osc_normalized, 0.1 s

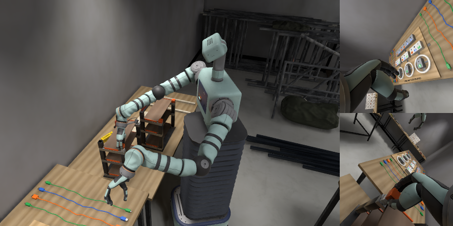R 558 82 306, 0 0 -100, 37 93 0, 20, tips 12 22 104, 17 54 106, 3 55 105. L 565 543 432, -5 45 -89, -99 -13 -2, 44, tips 13 -11 105, 18 -67 105, 4 -67 105. Base. Camera 461 1196 1336, -13 -80 -59, -99 15 1

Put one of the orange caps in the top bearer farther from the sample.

[0.000, 0.000, 0.000, 0.000, 0.000, 0.000, 0.87, 0.000, 0.000, 0.000, 0.000, 0.000, 0.000, 0.000, 0.000, 0.000, 0.000, 0.000, 0.000, 0.000, 0.000, 0.000, -0.09, 0.000, 0.000, 0.000, 0.000, 0.000, 0.000, 0.000, 0.000, 0.000, 0.000, 0.000, 0.000]
